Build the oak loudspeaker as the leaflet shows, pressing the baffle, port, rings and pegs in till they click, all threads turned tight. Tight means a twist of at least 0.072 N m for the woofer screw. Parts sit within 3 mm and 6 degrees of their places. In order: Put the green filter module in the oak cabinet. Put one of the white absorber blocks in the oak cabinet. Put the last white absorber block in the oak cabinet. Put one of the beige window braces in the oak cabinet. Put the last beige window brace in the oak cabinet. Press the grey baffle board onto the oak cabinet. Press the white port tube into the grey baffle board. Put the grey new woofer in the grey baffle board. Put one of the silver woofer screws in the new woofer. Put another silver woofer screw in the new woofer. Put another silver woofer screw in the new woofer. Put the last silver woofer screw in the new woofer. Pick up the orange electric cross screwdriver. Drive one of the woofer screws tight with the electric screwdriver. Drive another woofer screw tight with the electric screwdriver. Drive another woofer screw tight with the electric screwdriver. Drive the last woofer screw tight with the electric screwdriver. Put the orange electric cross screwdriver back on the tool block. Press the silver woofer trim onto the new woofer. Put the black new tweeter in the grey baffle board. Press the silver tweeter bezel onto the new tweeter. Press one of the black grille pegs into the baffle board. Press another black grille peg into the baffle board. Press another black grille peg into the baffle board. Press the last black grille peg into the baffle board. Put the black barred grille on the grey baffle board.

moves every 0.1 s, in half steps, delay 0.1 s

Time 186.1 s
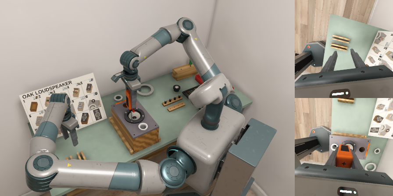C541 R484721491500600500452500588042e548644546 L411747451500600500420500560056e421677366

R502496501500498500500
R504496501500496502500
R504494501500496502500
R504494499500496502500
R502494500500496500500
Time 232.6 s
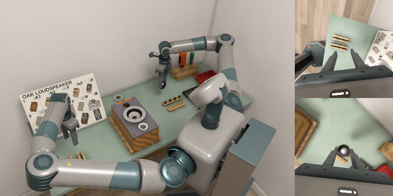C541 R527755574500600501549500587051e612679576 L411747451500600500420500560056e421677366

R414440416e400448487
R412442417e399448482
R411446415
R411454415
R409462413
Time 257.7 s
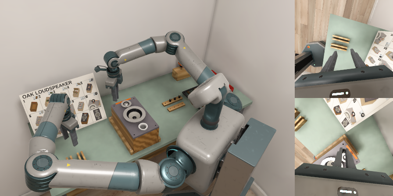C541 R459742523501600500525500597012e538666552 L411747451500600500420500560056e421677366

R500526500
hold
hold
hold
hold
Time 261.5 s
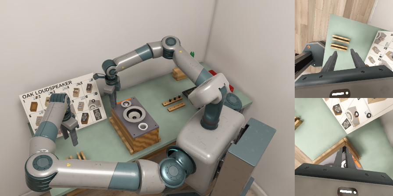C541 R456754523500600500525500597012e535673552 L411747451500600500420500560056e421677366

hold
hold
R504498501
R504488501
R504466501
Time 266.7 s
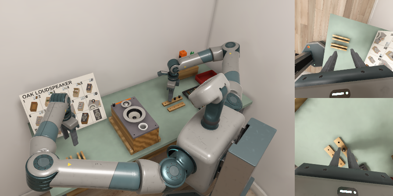C541 R544784570500600500525500597026e626693576 L411747451500600500420500560056e421677366

hold
hold
hold
R500498498500500500474
hold
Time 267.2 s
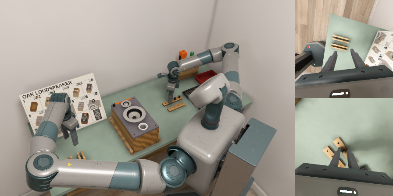C541 R544787569500600500525500597026e625694576 L411747451500600500420500560056e421677366

hold
hold
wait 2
R502482500
R502464500
R501450498
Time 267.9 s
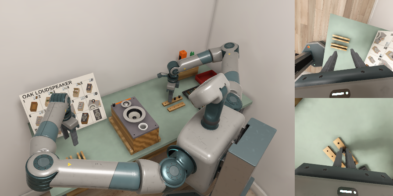C541 R544786570500600500525500597012e625694576 L411747451500600500420500560056e421677366

R499442496
R483428488
R462414478e460456504
R434410465
R414414453
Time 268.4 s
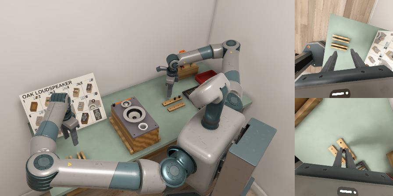C541 R540771568499600500525500597012e625690576 L411747452500600500420500560056e421677366

R402422446
R395424443
R395426443500500500500e381442492
R395426441e381440486
R393428442e379442478
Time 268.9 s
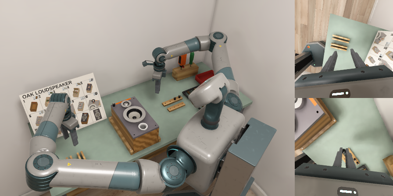C541 R518755557500600500525500597012e603678577 L411747451500600500420500560056e421677366

R391434440
R388450439
R386468437
R400494444
R419516456
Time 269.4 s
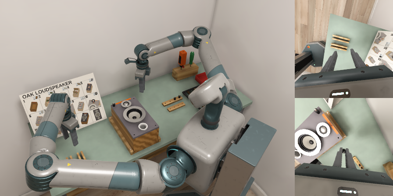C541 R494744544501600500525500597012e577667571 L411747451500600500420500560056e421677366

R450532473
R478534487
R497526497
hold
hold
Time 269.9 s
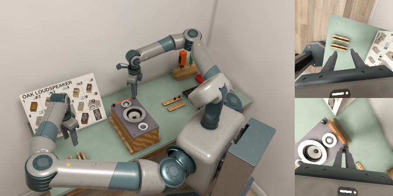C541 R485750539500600500525500597012e565669568 L411747451500600500420500560056e421677366

hold
hold
hold
R502498500
R504498501
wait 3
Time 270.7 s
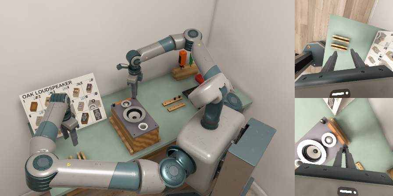C541 R486750539500600500525500597012e565670568 L411747451500600500420500560056e421677366

R502498500
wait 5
R496504501
R490508500
R492514500e484504496
R496516499
R500516500
R502516500
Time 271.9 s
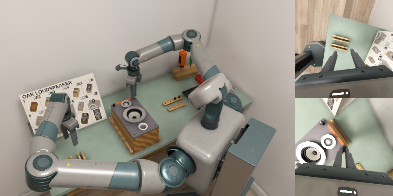C541 R484752540500600500525500597012e563670568 L411747451500600500420500560056e421677366

R502518500
R502522500
R502526500
R502528500
R502522500
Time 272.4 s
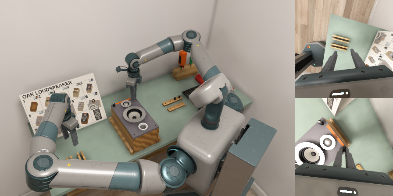C541 R484754540500600500525500597012e563672568 L411747451500600500420500560056e421677366

hold
hold
R502516500
R502508500
R502500500
R502496500
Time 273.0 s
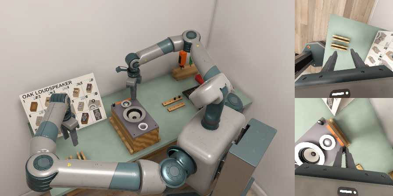C541 R484754540500600500525500597012e563672568 L411747451500600500420500560056e421677366

R502494500
hold
hold
R502494500500500500512
hold
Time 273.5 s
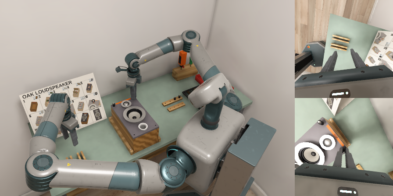C541 R484754540500600500525500597012e563672568 L411747451500600500420500560056e421677366

hold
hold
R502488500
R502466500
R509442502
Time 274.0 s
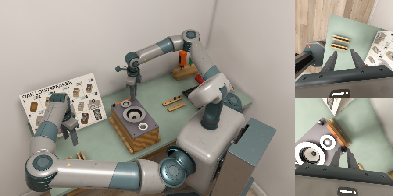C541 R484753540500600500525500597024e563671568 L411747451500600500420500560056e421677366

R518426506
R544432520500500502503
R577456537e578484518
R605486552e604502528
R620512559e615520532
